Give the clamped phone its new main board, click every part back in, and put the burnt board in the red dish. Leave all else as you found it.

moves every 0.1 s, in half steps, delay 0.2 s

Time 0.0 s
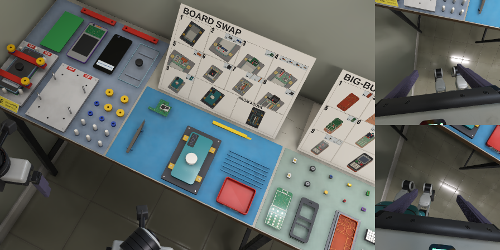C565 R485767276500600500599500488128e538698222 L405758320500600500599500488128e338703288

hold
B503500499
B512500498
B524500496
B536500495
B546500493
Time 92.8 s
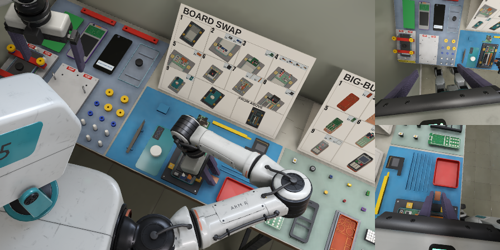C565 R535795342538591482458500409025e565714308 L425721391500600500598500481128e356665365

hold
R500502500500500500497
hold
hold
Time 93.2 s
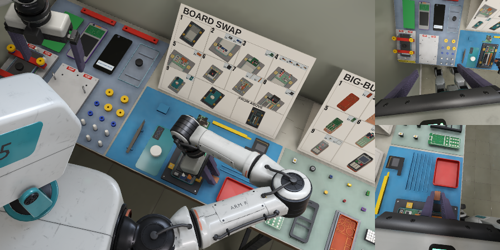C565 R534795342539590482458500409019e565714308 L425721391500600500598500481128e356665365

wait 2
R500496500
R500490500
R502472499
R501460502
R494464517
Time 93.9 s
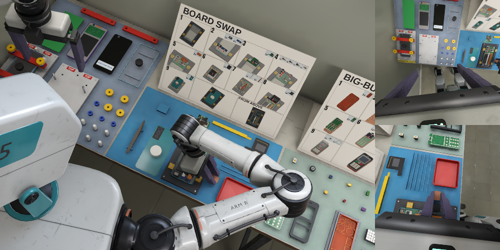C565 R534794342538591482458500409019e565713307 L425721391500600500598500481128e356665365

R487476535
R481488556
R478494570
R478500575
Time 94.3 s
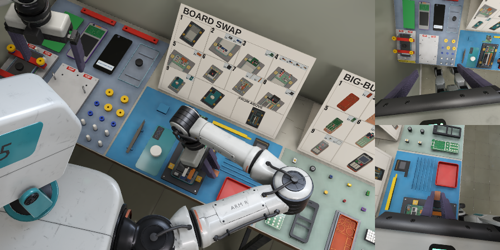C565 R533787347538591482458500409019e562711314 L425721391500600500598500481128e356665365

R479506572e465498559
R481514556e472498544
R488518539
R496510521
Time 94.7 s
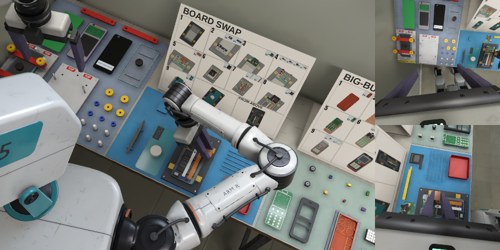C565 R528787363538590481457499410019e555711327 L425721392500600500598500481128e356666365

hold
R500502500
hold
R500500500
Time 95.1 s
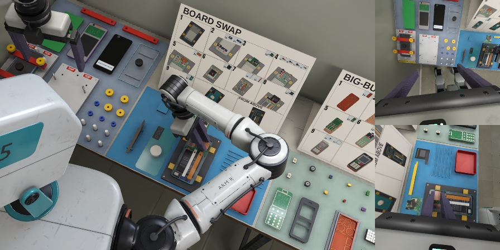C565 R527789367538590482458500409019e554711328 L425721391500600500598500481128e356666365

hold
R498502501500502500490
R496508500500508500490
R495512498500508500490
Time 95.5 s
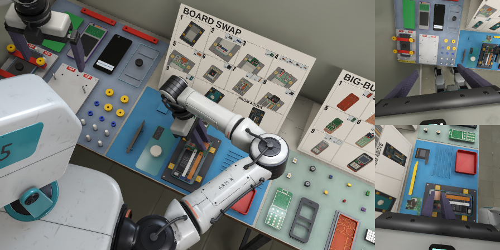C565 R527789367538591482457500410019e554711329 L425721391500600500598500481128e356666365

R497508499
R500504500
R500504500
R500502500500500500510
